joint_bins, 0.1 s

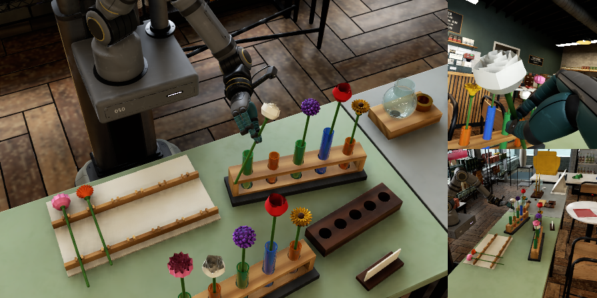R joints -24 26 17 120 63 -73 2, 536 180 218, 83 10 -55, 47 -68 57, 0, tips 13 31 104, 14 44 105, 6 37 56. Torso joints 493. Base. Camera 1240 -207 1102, -60 26 -75, 40 92 0

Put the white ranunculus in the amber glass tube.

126 130 132 119 142 124 127 0 128 128 128 128 128 128 128 128 128 128 128 128 128
